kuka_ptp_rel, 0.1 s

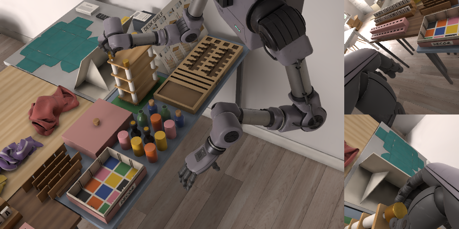R joints 8 16 96 -20 -95 61, 447 -470 311, -12 -5 -99, 38 -93 0, 23, tips 15 28 124, 22 66 125, 5 65 125, -12 43 55, -28 40 51. L joints -22 12 136 8 -81 0, 333 301 322, -6 7 -100, -99 13 7, 96, tips 15 12 123, 26 -105 124, 5 -106 125, -16 -106 122, -40 -102 103. Torso joints 724. Base. Camera 564 931 1377, -17 -65 -75, -93 35 -9

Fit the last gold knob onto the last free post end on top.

R: PTP_REL {A1 -0.05, A2 -0.10, A3 -0.36, A4 -0.10, A5 0.37, A6 0.14}
R: GRIP(8.0)
